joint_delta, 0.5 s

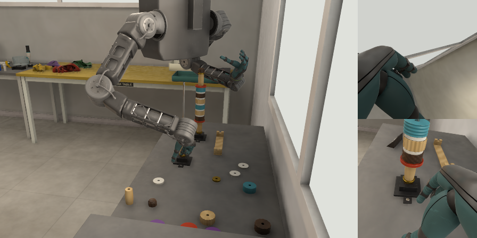R joints 5 48 -40 100 83 -84 -73, 248 -230 108, -38 -11 -92, -29 96 0, 38, tips 15 10 125, 15 83 125, 6 44 75, -10 40 66. L joints -53 5 6 134 149 -71 -20, 207 153 492, -18 -76 63, -96 -2 -29, 96, tips 15 12 123, 21 -106 124, 4 -106 125, -13 -107 122. Torso joints 497. Base. Camera 1085 -1022 695, -68 65 -34, 69 73 1

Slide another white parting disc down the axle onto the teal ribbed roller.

R431531562373564591406499t500501500i500500500m500500500r500500500 L501500500500501500500500 B500500500
